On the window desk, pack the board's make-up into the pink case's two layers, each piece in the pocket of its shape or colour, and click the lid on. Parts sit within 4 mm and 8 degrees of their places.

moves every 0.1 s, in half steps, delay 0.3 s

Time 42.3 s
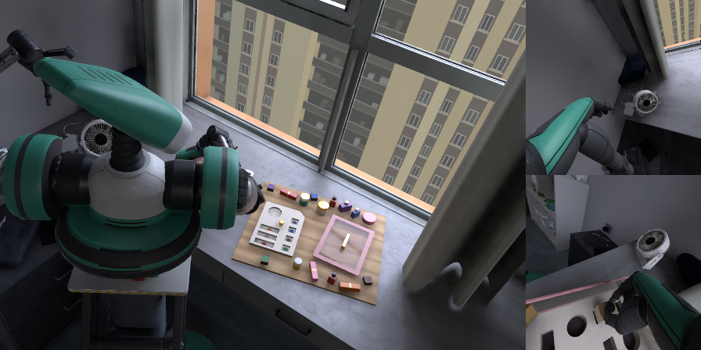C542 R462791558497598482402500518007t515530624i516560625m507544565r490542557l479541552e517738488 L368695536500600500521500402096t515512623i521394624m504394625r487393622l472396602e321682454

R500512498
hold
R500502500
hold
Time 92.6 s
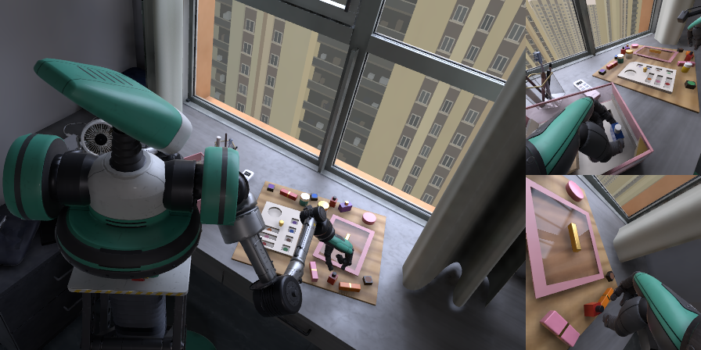C542 R597791467506593463599500517014t515527624i515569626m506543575r490541566l479539560e539736402 L479795538525583450416493447016t515474624i515431626m506455565r490458557l478459553e390730493

L498500502489498491500
hold
L498502502496500498500
hold
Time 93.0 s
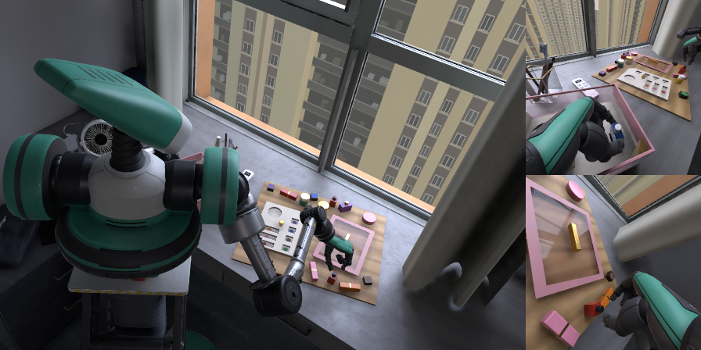C542 R597791467506593463599500517014t515527624i515569626m506543575r490541566l479539560e539736402 L479795538532575443416495446016t515474624i515431626m506455565r490458557l478459553e393731492

hold
hold
L498504500502498498500
L498508502504498496500
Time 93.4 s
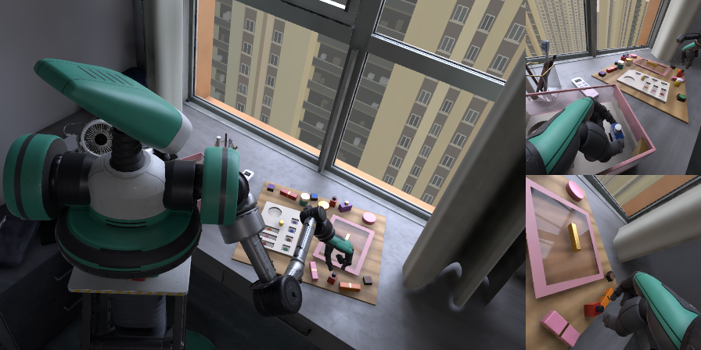C542 R597791467506593463599500517014t515527624i515569626m506543575r490541566l479539560e539736402 L479795538533574441416495446016t515474624i515431626m506455565r490458557l478459553e395731492

L498512500
L500512500
L500514500
L500514500
L500516500
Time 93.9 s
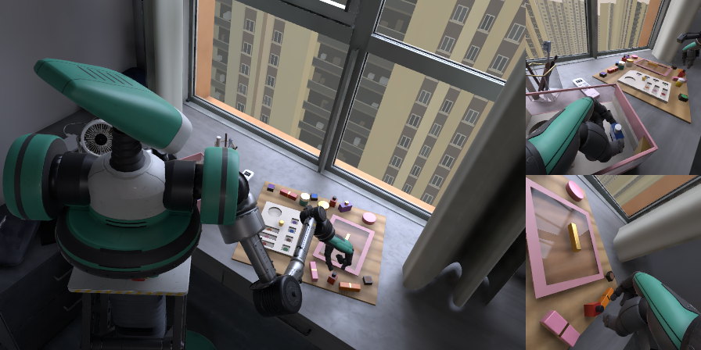C542 R597791467506593463599500517014t515527624i515569626m506543575r490541566l479539560e539736402 L479797538535575443416497445016t515474624i515431626m506455565r490458557l478459553e395732491

L500516500
L500512500
L500506500
hold
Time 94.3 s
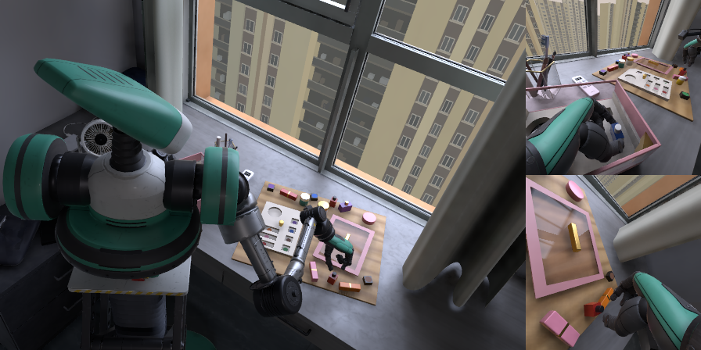C542 R597791467506593463599500517014t515527624i515569626m506543575r490541566l479539560e539736402 L479800538535574443416497445016t515474624i515432626m506455565r490458557l478459553e398732491

L500500500
hold
hold
Lt500497499i500504499
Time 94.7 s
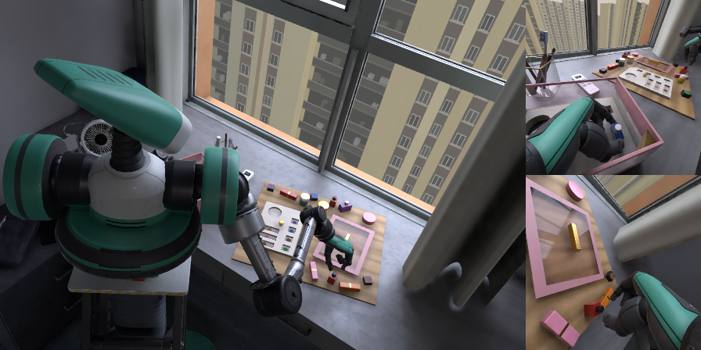C542 R597791467506593463599500517014t515527624i515569626m506543575r490541566l479539560e539736402 L479801538535574443416497445016t515474624i515432626m506455565r490458557l478459553e398733491

Lt500501500i500501500
Li500499500
Lt500501500i500498500
Lt500502500i500497500
Lt500503500i500497500
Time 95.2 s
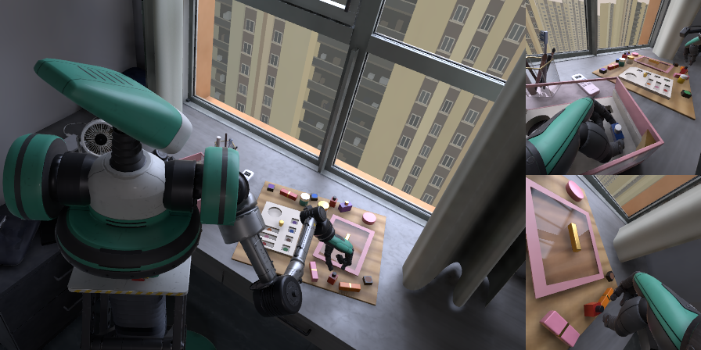C542 R597791467506593463599500517014t515527624i515569626m506543575r490541566l479539560e539736402 L479801538535574443416497445018t515476624i515431626m506455565r490458557l478459553e398733491

Li500496500m500500501r500500501l500500501
Lt500502500i500498500m500501505r500501504l500500502
Lm500500506l500500503
Lm500500506r499500504l500500503
